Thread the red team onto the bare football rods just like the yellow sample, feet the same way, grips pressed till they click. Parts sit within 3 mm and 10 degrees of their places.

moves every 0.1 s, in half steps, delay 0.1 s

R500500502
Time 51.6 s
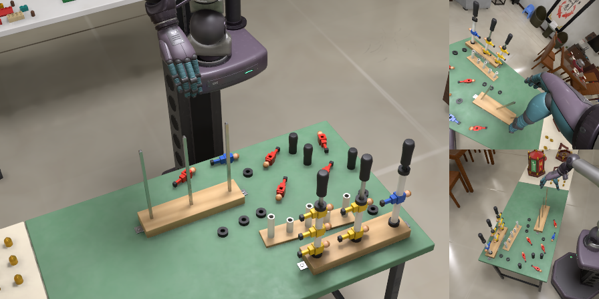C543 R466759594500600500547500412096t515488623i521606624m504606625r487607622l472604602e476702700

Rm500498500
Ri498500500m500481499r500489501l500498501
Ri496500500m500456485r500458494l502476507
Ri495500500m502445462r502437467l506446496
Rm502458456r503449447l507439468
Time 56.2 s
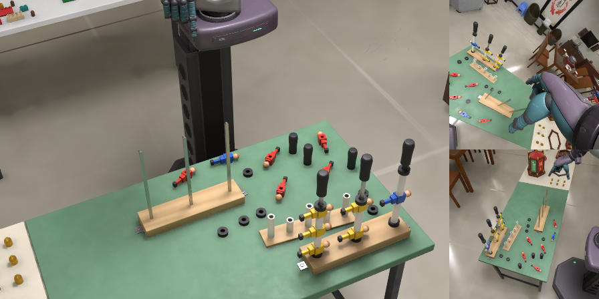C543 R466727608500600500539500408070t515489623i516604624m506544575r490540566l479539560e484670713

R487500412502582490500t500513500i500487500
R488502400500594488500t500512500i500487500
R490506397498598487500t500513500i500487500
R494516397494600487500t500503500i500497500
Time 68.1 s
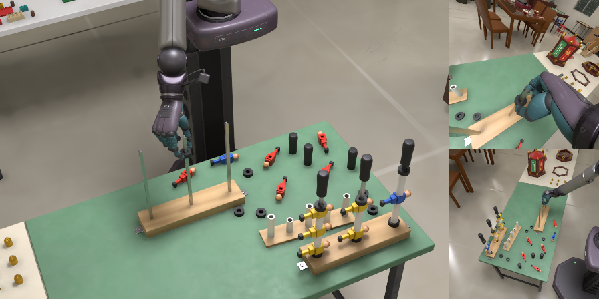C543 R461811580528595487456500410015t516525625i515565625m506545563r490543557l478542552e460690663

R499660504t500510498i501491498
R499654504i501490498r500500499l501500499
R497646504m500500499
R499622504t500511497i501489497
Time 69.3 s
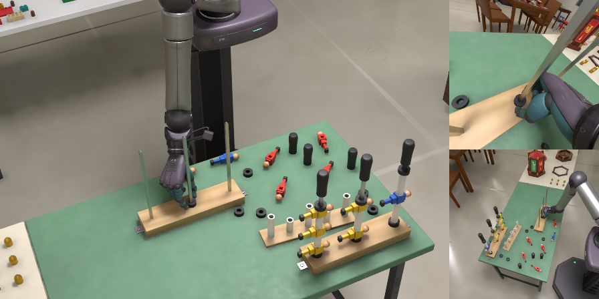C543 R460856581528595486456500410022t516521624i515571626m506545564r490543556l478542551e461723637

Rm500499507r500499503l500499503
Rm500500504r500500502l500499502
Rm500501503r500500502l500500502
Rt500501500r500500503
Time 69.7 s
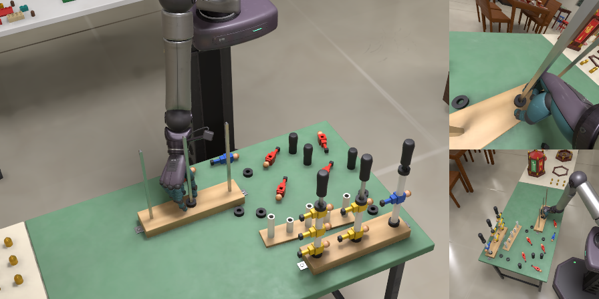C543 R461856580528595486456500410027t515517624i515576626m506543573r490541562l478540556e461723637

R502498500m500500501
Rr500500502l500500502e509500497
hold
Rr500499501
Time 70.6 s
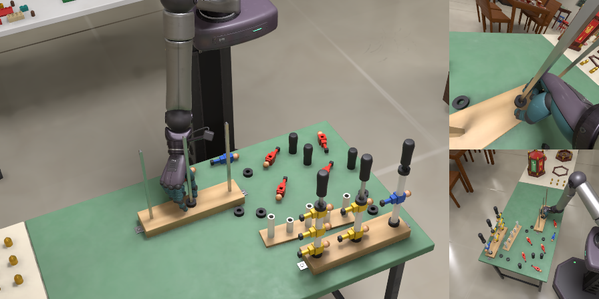C543 R461856580528595486456500410027t515518624i515576626m506544574r490540566l479539560e462723636

R500376502
R499348504
R499334504
R501328504
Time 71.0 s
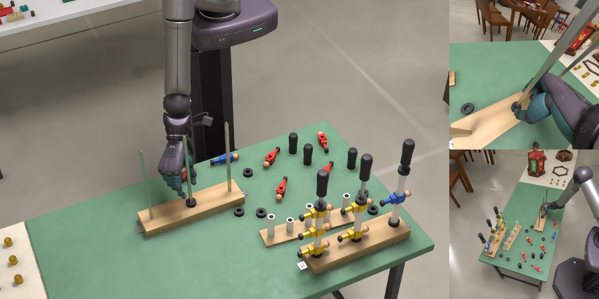C543 R461840580528595486456500410027t515518624i515576626m506544574r490540566l479539560e462709644

R501326504
R502324502
R500324502
R513334504500496500500
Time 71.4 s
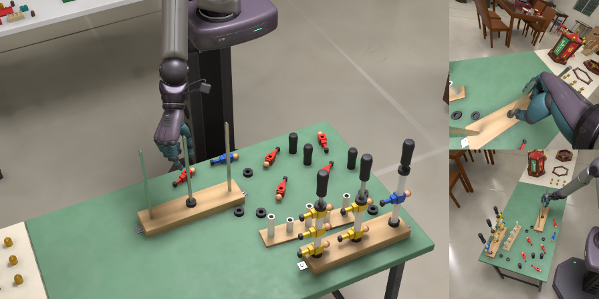C543 R461812580528595486456500410027t515518624i515576626m506544574r490540566l479539560e461691662

R551366509500492500500
R595406513500488500500
R637450517502484500500
R659484519502480500500
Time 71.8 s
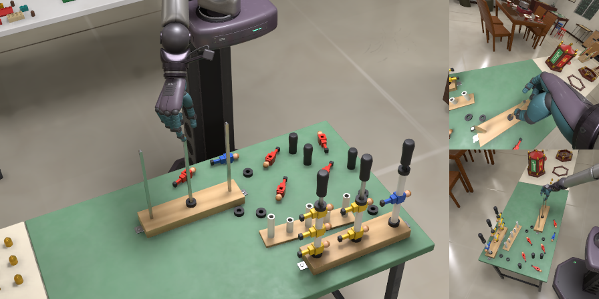C543 R467789581528595487459499409027t515518624i515576626m506544574r490540566l479539560e462680679

R665512518500478500500
R665536520500480498500
R659556519500480498500
R655572520500482500500
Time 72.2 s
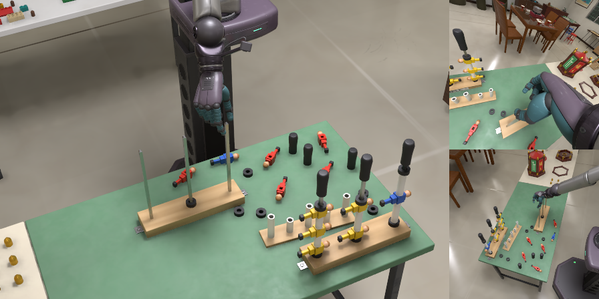C543 R493789584529595491469500405027t515518624i515576626m506544574r490540566l479539560e477678678

R647586519498482500500
R643596518498482500500
R637602517498482500500e643562453
R635604516500484500500
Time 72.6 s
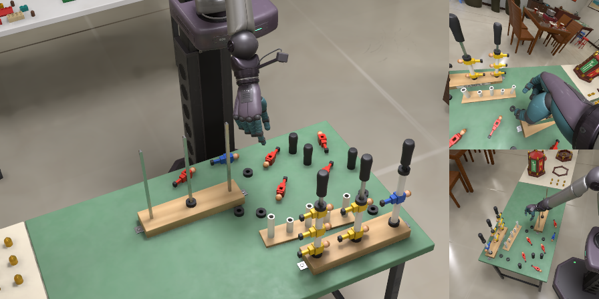C543 R517802586530595494479500402027t515518624i515576626m506544574r490540566l479539560e498683670

R633606516500484500500
R633606516500484500500
R633608518498484500500
R633608518498484500500
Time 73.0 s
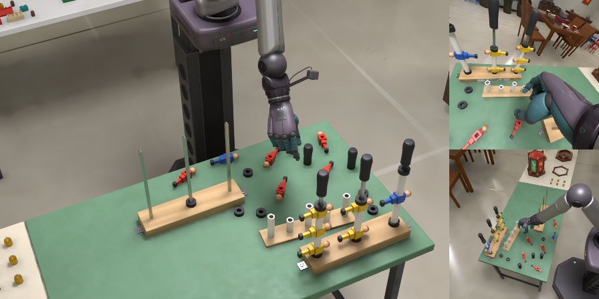C543 R539819589531595497488501401027t515518624i515576626m506544574r490540566l479539560e519695663

R633608518498484500500
R631608516500484500500
R629606515500484500500
R623602516500484500500
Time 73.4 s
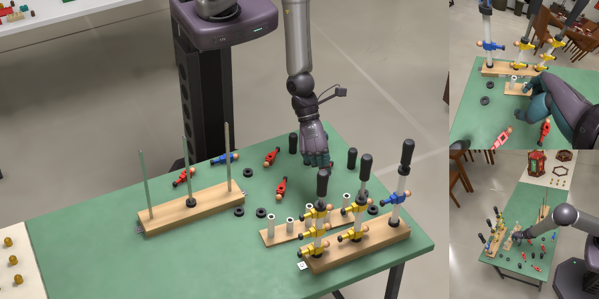C543 R561837591531595499497500400027t515518624i515576626m506544574r490540566l479539560e537711662

R609590514498486500500
R589574512498488498500
R565552510
R541534507500494498500
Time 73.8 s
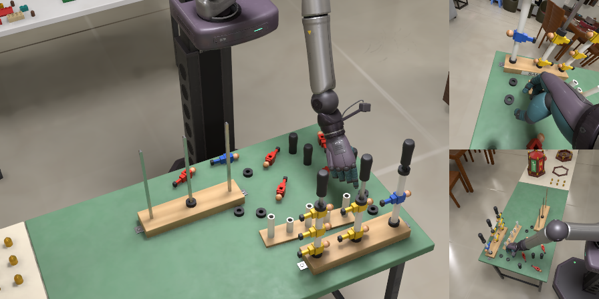C543 R580852593530595502505500400027t515518624i515576626m506544574r490540566l479539560e549728663

R522518504
R510508502500498500500
hold
hold
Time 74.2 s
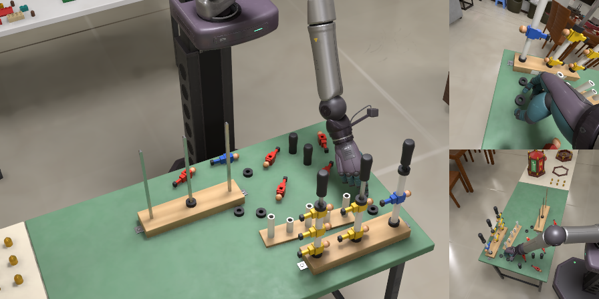C543 R585857594531595503507500400027t515518624i515576626m506544574r490540566l479539560e551733663

hold
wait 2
R496496499
R494496499
hold
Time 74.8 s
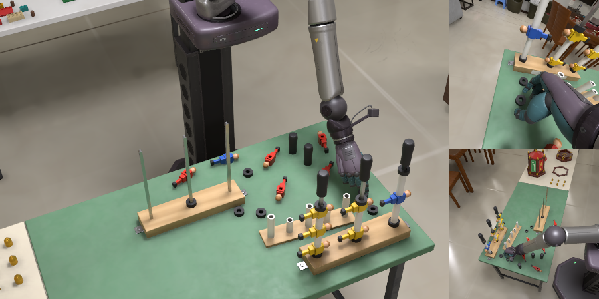C543 R585857594531595502507500400027t515518624i515576626m506544574r490540566l479539560e551733663

hold
hold
R497502493
R496508487
R495518485
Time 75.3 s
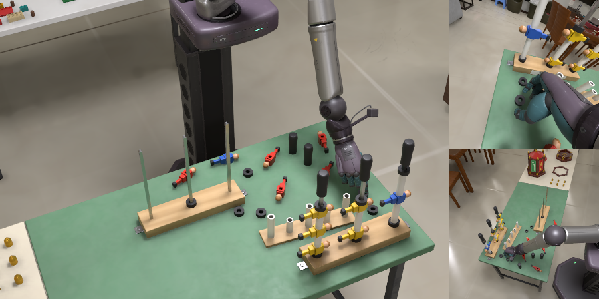C543 R585857594531595502507500400027t515518624i515576626m506544574r490540566l479539560e551733663

R496528487t500505500i500494500
R497534491
R496534497t500505500i500494500
R498524500t500504500i500494500
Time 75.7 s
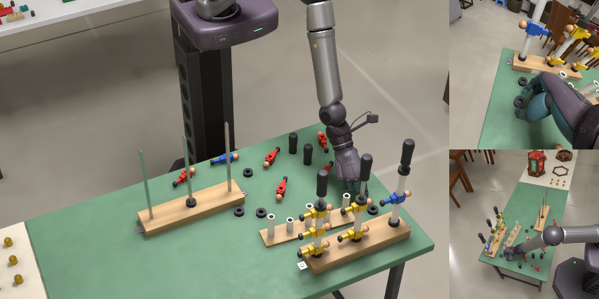C543 R585861591531595503508500400021t515521624i515572626m506543574r490540566l479539560e550737661

Rt500504500i500494500
Rt500504500i500494500
Rt500502500i500498500
Rt500506499i501492498m500500499l500500499
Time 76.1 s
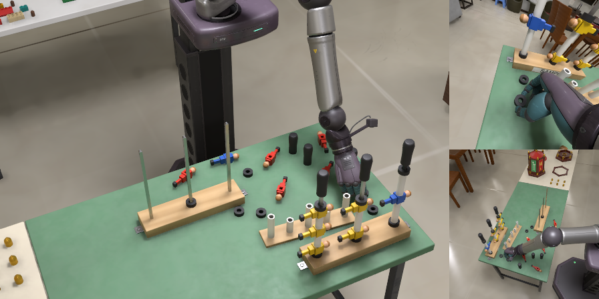C543 R585864591531595502507500400015t515524625i515566626m506543574r490540566l479539560e551740660

Rt501513497i502486496m500500497r500500497l500500497
Rt501518495i503482494
Rm500500497r500500497
Rt501518495i503483494m500500497r500500497l501501498
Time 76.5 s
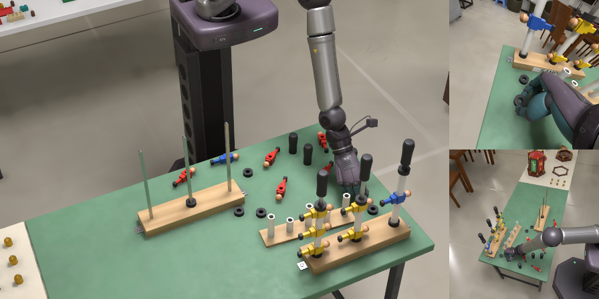C543 R585864591531595502507500400013t516525624i516564625m506544571r490540563l479539557e551740660

Rt501518495i502483494m500500497l501501498
R494482501m500500497r500500497l501501498
R486450501500502500500m500500497r500500497l500500498
R463414503500508500500t501516496i502486496m500500497l500500498e487422518
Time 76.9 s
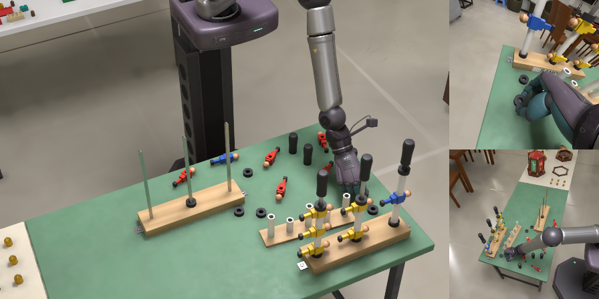C543 R584863591531595503507500400013t515526624i516564625m507544568r491540560l479540555e551739660

R430388506500514500500t501511498i501491498m500500497r500501497l500500498
R399376508500520500500t501509498i501492498m500500497l500501498
R381372509500522500500t501510498i501490497m500501498
R372372509500524500500t501512497i502488496r499501499
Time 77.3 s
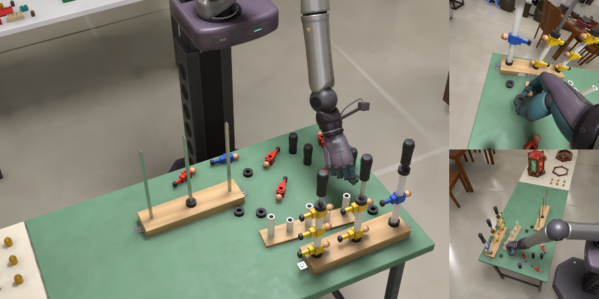C543 R574846591531595500500500400014t515526624i515565626m507544564r491541557l479541552e547724663

R370372509500524500500t501514497i502486496m500501499l500501499
R368372509500526500500t501516496i502485496r499501499
R368374509500526500500t501518495i502483495r500502499
R368374511500526500500i503482494
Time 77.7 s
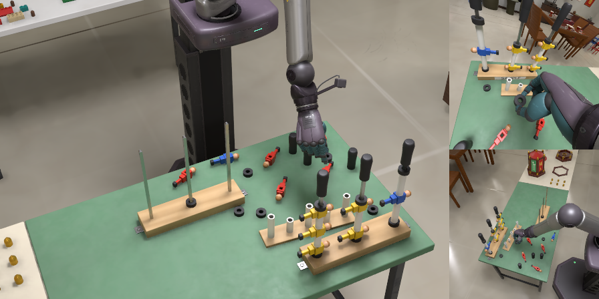C543 R553825593531595495486500401014t515526624i515564626m507545563r490542556l478542551e536704668

R368374509502524500500
R368376511502524500500
R366378510502526500500
R360388511500528500500
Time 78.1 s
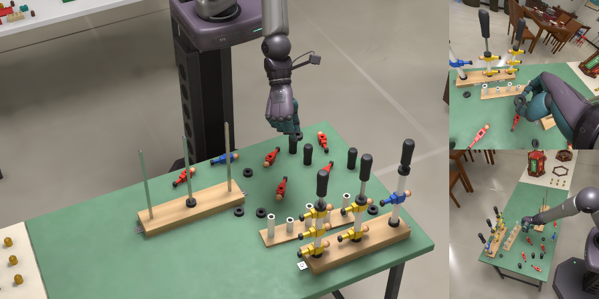C543 R533805594530595491472500404013t515526624i515564626m507545563r490543556l478542551e521688676

R350400509500530500500
R342422510500530500500
R335442511500532500500
R344464510500530500500
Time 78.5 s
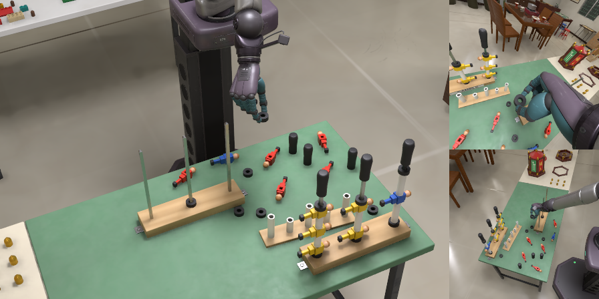C543 R509790595528595486457500410013t515526624i515564626m507545563r490543556l478542551e507678687

R360482511500528500500t501513497i502487496
R389494508500522500500t501508498i501492498
R419498508500516500500
R449500503500510502500
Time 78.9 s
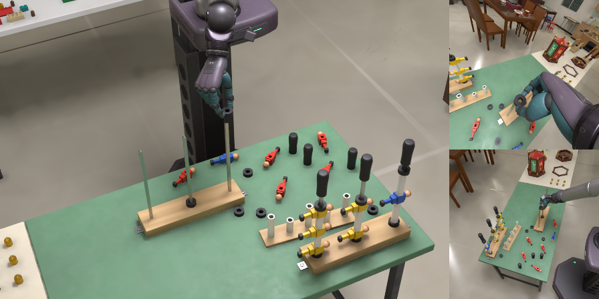C543 R487787596526595483444500417014t515526624i515565626m507545563r490543556l478542551e497675690

Rm500500501
R487500502
hold
hold
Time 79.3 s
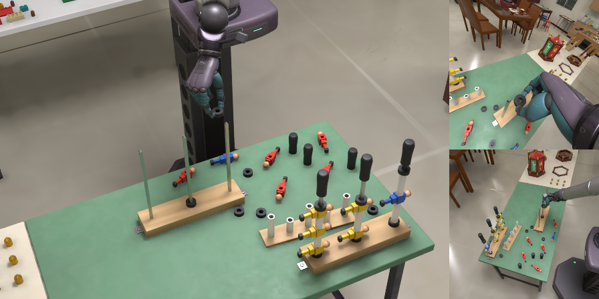C543 R482787596525595482441500419014t515525624i515565626m507545563r490543556l478542551e496675689

hold
hold
hold
R499500504
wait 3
R512500492
R525502484
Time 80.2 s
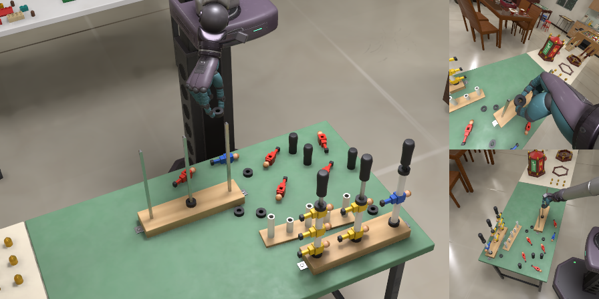C543 R483787596525595482441500419014t515525624i515565626m507545563r490543556l478542551e496675689

R532504479
R530506483
R518510489
R507514495
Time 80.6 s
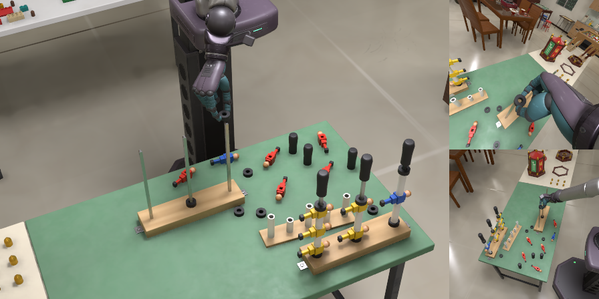C543 R487788593525595482441500419014t515525624i515565626m507545563r490543556l478542551e500676687

R500518500
R498520502
R497522504
R500528502
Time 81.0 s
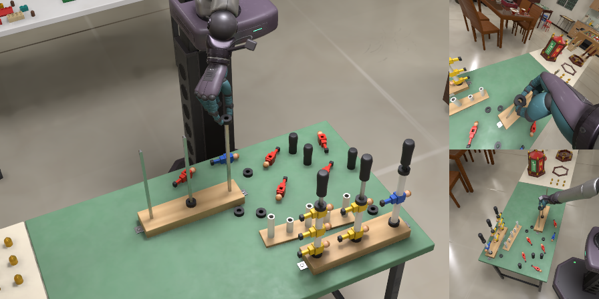C543 R488791593525595482441500419014t515525624i515565626m507545563r490543556l478542551e502677685

R500546502
R500570502
R498600502e526548413
R498626502e536570393
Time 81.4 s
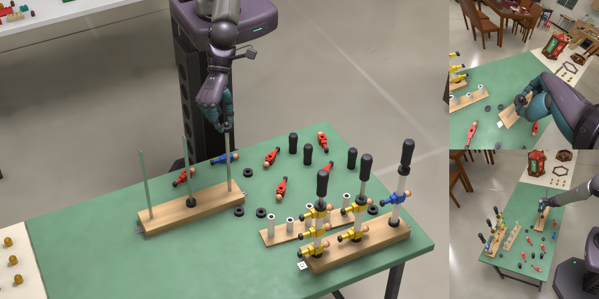C543 R488799593525595482441499419014t515526624i515565626m507545563r490543556l478542551e504680679

R497646504e542592380
R499656504e544610378
R497660504t500509498i502490497r500500501e542626382
R499660504t500511498i502488497e538636389
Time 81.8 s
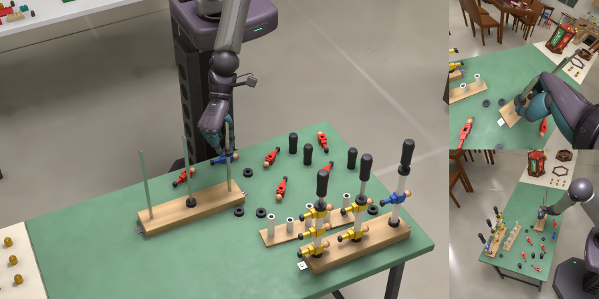C543 R488822593525595482442500419014t515526624i515565626m507545563r490543556l478542551e510693661

R497654504t500513497i502487496m500500499e534640402
R499642504t501515497i502485496r500500499e529634420
R497616504t502516496i503483495e523610443
R499586504t501513497i502487496e515586462
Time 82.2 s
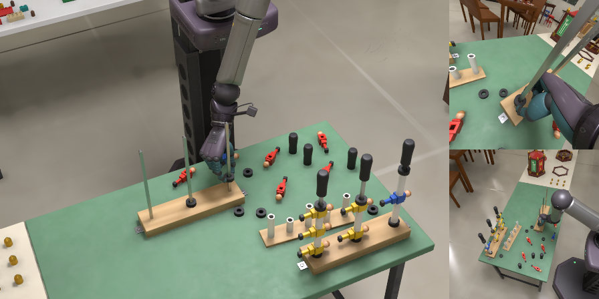C543 R488847593525595482442500419014t515526624i515564626m507545563r490543556l478542551e515714644

R500554502t500504499i500496499r500500501e508556477
R500530502t500498500i500501500e508530489
Rt500496500i500503500e503516494
Rt500495500i500505500
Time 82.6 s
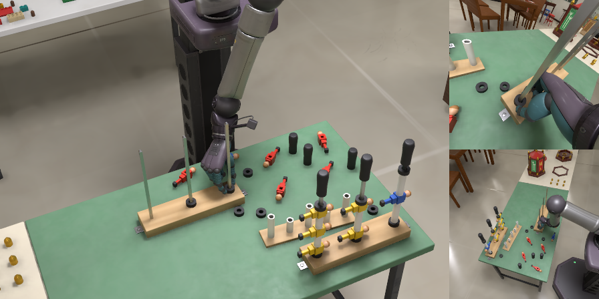C543 R488856593525595482441500419016t515525624i515566626m507545563r490543557l478542551e517725639

Rt500491500i500511499m500499505r500500503l500498504
Rt500491500i500509500m500499506r500498506l500499503
Rt500492500i500505500m500501507r500499504l501498506
Rm499500506r499500503l500500503
